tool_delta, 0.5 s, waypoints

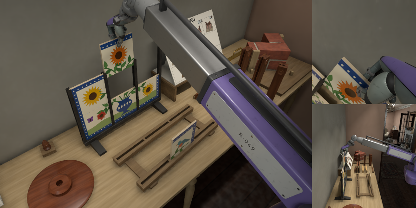R -150 449 844, 0 100 4, -76 -3 65, 3, tips 17 40 121, 23 60 122, 5 58 122, -8 29 70, -16 30 62. Base. Camera 904, 0 68 74, 100 0 0

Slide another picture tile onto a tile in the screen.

R502498585500500500497t503525487i498490497m500486493r500500497l501500502 B500500500
